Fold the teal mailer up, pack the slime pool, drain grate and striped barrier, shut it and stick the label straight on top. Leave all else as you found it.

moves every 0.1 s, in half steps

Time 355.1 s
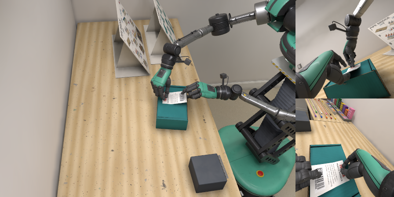C546 R524725468518597482430499428000t515538624i516556625m506544574r490541566l478539560e594680550 L548722468419559505559580511013t515474624i515437625m506456574r490459565l479461559e677720428

L520498500t500496500
L524498498
L525496496
Rt500496501 L525492494
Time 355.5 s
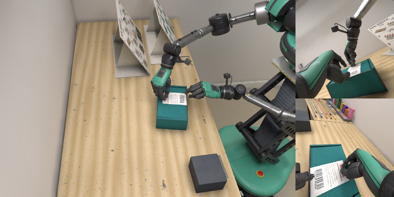C546 R524725468518597482430499428000t515537624i516556625m506544574r490541566l478539560e594680550 L553721468419559505559580511009t516471624i515437625m506456574r490460566l478461560e681721427

L527486490
Ri499504502 L524476485e513500472
L519470482
L510474483
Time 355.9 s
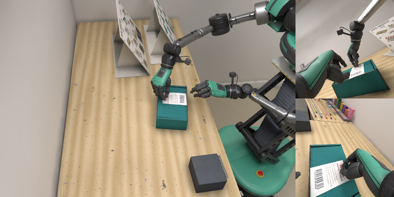C546 R524725468518597481430499428000t515535625i516556626m506544574r490541566l478539560e594680550 L558717465419559505559580511009t516470624i515437625m506456574r490460566l478461560e684721422

L506482489
Rt500500501 L502492494
hold
Rt500501500
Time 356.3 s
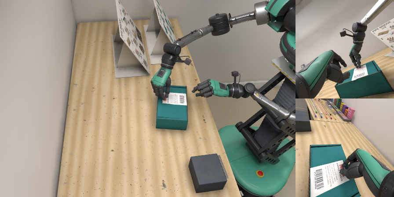C546 R524725468518597481430499428000t515535625i516556626m506544574r490541566l478539560e594680550 L559714464419559505559580511009t516470624i515437625m506456574r490460566l478461560e685721420

L498500499
Ri500504500
Rt500501500
R503506502t500502499 L496498495t500504500i500496500
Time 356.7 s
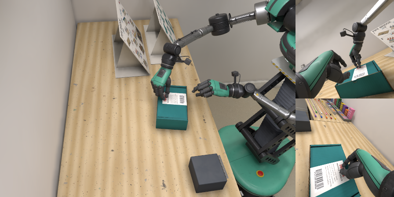C546 R524725468518597482430499428000t515535625i516558626m506544574r490541566l478539560e594680550 L559714464419559505559580511009t516470624i515437625m506456574r490460566l478461560e685721420

R513498502 L484484465t500509500i500490500
R526490505t499502499i499502500 L469470434t500514500i500485500
R549490502t500501500i499500500 L462460417t500512500
R561498498i500497500 L464460415e474466438
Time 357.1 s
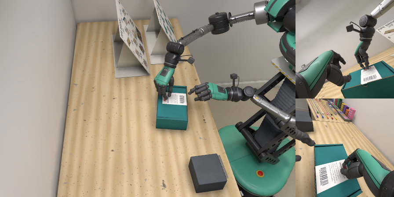C546 R529724468518597482430499428000t515538624i515560626m506544574r490541566l478539560e595681556 L554709453419559505559580511028t515483624i515423625m506456574r490460566l478461560e681718413

R547512498 L464460415e474462438
R521520498 L466462419i500499500e478464446
R506518499 L478478449e487478468
L492492481e494492488
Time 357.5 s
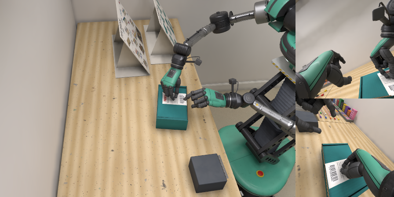C546 R535725468517597481430499428000t515538625i516556626m506544574r490541566l478539560e597682559 L548702437419559505559580510032t515486624i515421625m506456574r490460566l478461560e677711402

R506500502 Le498500499
R512490501t500499500
R535490496i500499499
R556496495
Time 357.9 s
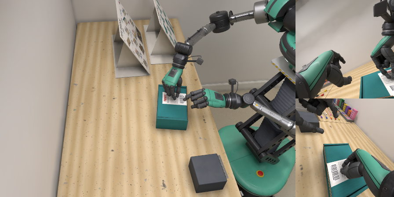C546 R538724468518597482430499428000t515537625i516557626m506544574r490541566l478539560e598682561 L547702437419559505559580511033t515486624i515421625m506456574r490460566l478461560e677711402

R550512497
R526520499
R506516499
hold
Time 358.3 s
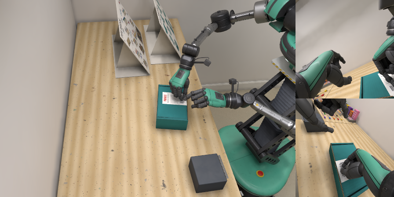C546 R545726467518597482430499428000t515537624i516556625m506544574r490541566l478539560e600684564 L548702438419559505559580510033t515486624i515421625m506456574r490460566l478461560e677711402

R500512500
hold
Ri500501501
hold
R500506500t500496500i499505500
R500480503t500489500i498512500
R500450510t500481500i498520500 L498500499
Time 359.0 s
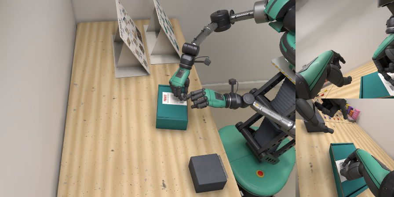C546 R545723468518597482431500428007t515531624i515562625m506544574r490541566l478539560e600683564 L548702437419559505559580511033t515486624i515421625m506456574r490460566l478461560e677711402

R504434538t500483500i499518500e501468538
R512442567t500491500i500509500
R518454586t500498500
R520460590i500499500
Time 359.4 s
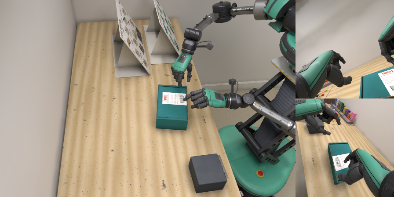C546 R547712482517597482431499428026t515519624i515575625m506544574r490541566l478539560e602677575 L548702437419559505559580510033t515486624i515421625m506456574r490460566l478461560e677711402

R517460590i500499500
R517460588
R517464580
R516470569
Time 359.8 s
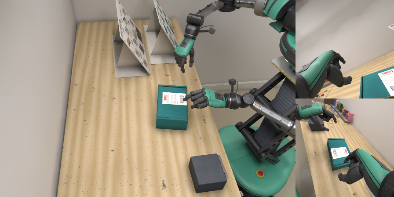C546 R551704499517597482431499428025t515519624i515575625m506544574r490541566l478539560e610669590 L548702437419559505559580511033t515486624i515421625m506456574r490460566l478461560e677711402

R510478550498500499500
R506488529
R502494514
R501496506
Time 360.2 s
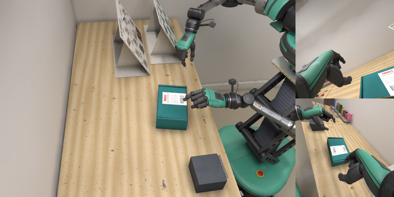C546 R552702505517597481431498428025t515519624i515575625m506544574r490541566l478539560e615665595 L548702437419559505559580511033t515486624i515421625m506456574r490460566l478461560e677711402

hold
hold
hold
hold
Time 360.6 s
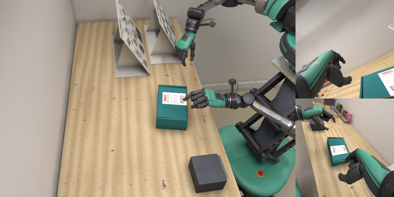C546 R552702505517597481431499428025t515519624i515575625m506544574r490541566l478539560e615665595 L548702437419559505559580511033t515486624i515421625m506456574r490460566l478461560e677711402

hold
hold
hold
hold
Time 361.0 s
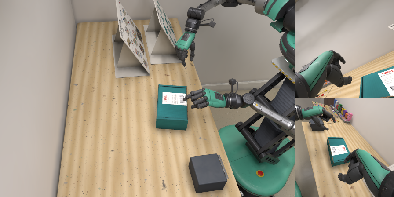C546 R552702505517597481431499428025t515519624i515575625m506544574r490541566l478539560e615665595 L548702437419559505559580511033t515486624i515421625m506456574r490460566l478461560e677711402

done
